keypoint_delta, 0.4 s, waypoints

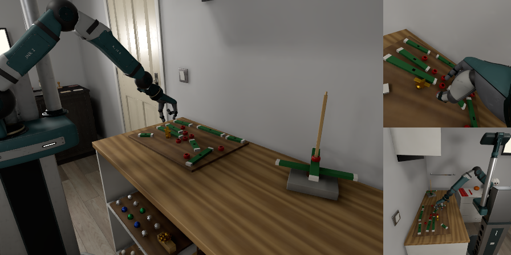R -123 367 1118, -3 100 9, 85 -3 52, 24, tips 15 20 124, 15 74 125, 6 43 74. Base. Camera 1322, -1 35 94, 100 4 0

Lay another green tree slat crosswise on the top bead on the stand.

R498519602500499479499501497t500499500i500501500m500500500 B500500499
